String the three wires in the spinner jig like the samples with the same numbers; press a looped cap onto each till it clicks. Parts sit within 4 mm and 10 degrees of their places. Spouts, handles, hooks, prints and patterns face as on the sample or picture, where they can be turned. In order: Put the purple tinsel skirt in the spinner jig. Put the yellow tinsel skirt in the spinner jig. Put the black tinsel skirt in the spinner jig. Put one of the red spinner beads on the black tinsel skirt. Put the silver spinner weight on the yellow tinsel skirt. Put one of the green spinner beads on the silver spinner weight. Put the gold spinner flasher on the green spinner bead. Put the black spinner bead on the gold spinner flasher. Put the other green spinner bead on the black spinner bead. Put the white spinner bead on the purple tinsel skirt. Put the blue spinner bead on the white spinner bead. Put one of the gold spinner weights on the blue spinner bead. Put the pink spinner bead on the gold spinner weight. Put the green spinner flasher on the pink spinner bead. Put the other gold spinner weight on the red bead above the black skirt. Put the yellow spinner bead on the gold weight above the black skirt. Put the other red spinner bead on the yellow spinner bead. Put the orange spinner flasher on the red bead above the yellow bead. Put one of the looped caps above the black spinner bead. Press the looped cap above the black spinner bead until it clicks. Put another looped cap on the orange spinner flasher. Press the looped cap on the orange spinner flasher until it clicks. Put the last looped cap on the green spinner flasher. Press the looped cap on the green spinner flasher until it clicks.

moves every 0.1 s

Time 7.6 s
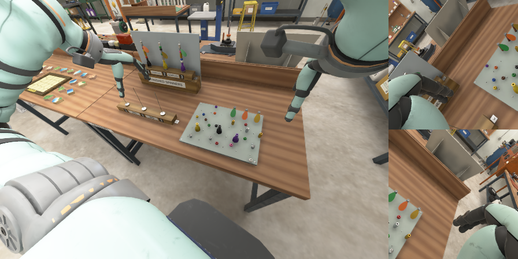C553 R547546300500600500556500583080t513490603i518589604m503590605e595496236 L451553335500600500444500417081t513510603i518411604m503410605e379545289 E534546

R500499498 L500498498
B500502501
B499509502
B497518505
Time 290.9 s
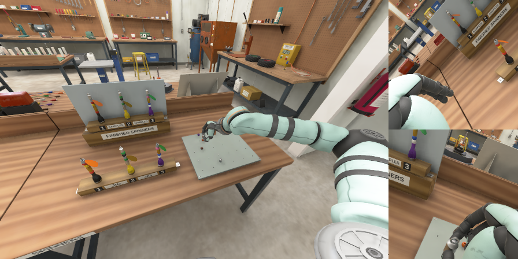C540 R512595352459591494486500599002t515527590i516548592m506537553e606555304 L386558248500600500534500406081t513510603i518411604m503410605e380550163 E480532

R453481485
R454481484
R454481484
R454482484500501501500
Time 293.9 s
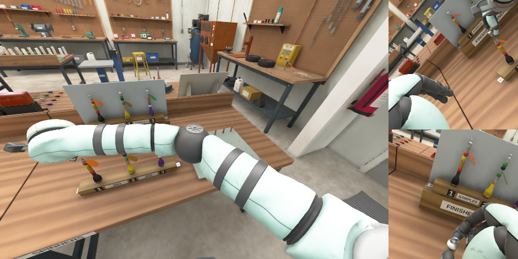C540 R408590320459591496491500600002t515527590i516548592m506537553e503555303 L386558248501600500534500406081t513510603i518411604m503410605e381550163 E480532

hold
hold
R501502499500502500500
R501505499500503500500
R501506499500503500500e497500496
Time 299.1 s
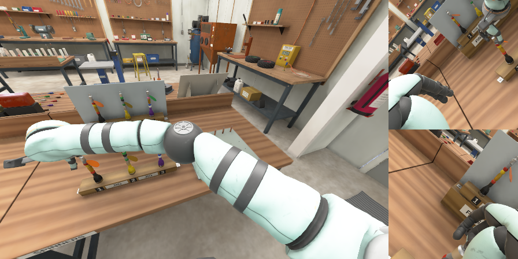C539 R405596318482598493458499591017t514519591i514560592m505537556e498550299 L386559249500600500534500406081t513510603i518411604m503410605e381550164 E480532

R502505498t500503499i500497499m500499507e500499501
R502499498t501505499i501495498m500500503e501492501
R503494501497501503500i501495498m501500498e505493505
R505490505497501506500t500499501i500501501m501500503e511496511
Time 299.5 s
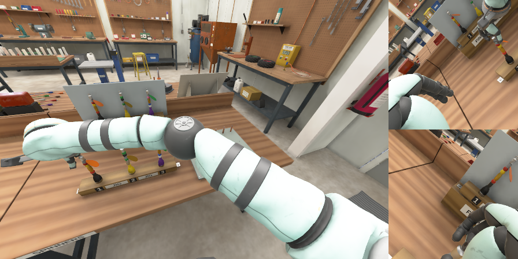C539 R406594317481598491458500591010t514523590i515555590m505537559e500546300 L386558249501600500534500406081t513510603i518411604m503410605e381550164 E480532

R507494507497500507500m500500504e513500513
R508502508496500507500e512505512
R506508505t500499500
R502510501
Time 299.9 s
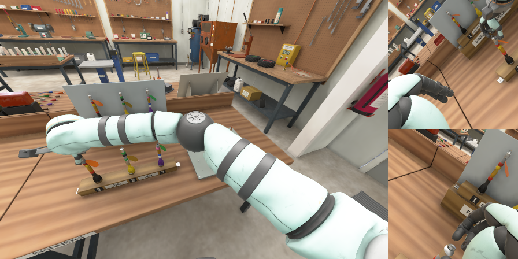C539 R408595320472595487459501591014t514521591i514558592m505537562e505548304 L386558248500600500534500406081t513510603i518411604m503410605e381550163 E480532

R500506499
R501501499500500501500
hold
hold
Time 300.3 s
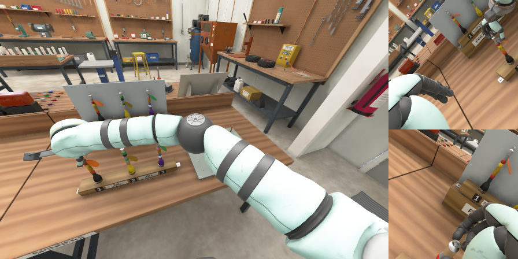C539 R408597320472595487459500591014t514521591i514558592m505537562e505549305 L386558248501600500534500406081t513510603i518411604m503410605e381550163 E480532

Rt500503500i500497500
Rt500505500i500495500
Ri500495500
Ri501495500
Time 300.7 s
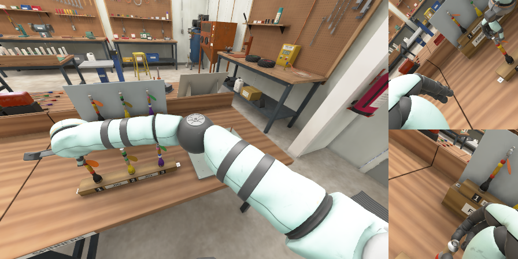C539 R408597320472595487459500591008t514524591i515554592m505537562e505549305 L386558248500600500534500406081t513510603i518411604m503410605e381550163 E480532

Ri501495500
Rt500499500i501495500
Rt500497500i500495500
Ri500495500
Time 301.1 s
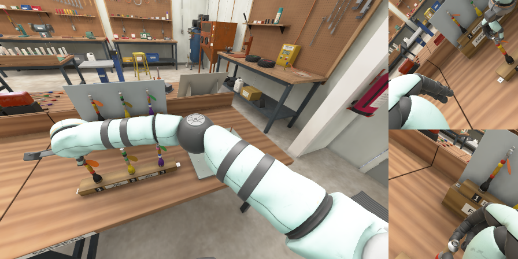C539 R408597320472595487459500591006t514524591i515548592m505537562e505549305 L386558248501600500534500406081t513510603i518411604m503410605e381550163 E480532

Rt500501500i500499499
Rt500502499m500500499
Rm500500498
hold
hold
Rm500500499
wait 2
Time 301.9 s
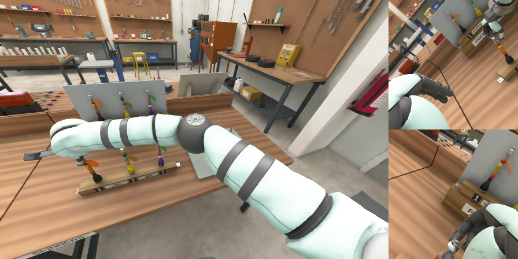C539 R408597320472595487459500591005t514525590i515548592m505537560e505549305 L386558248501600500534500406081t513510603i518411604m503410605e381550163 E480532

R502496499
R502495499
hold
R502497499
